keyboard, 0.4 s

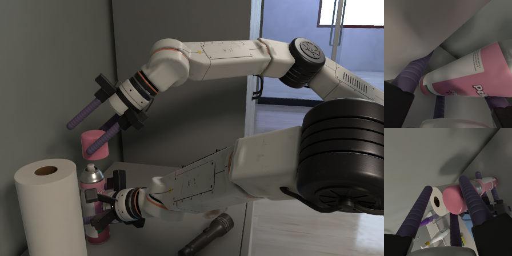R -232 276 708, -75 64 -16, 14 39 91, 64. L -253 459 701, -84 38 39, -9 -80 59, 80. Camera 533, 0 34 94, 100 0 0

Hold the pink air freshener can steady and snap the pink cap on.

R> a9 f1 s9 x3 L> x10
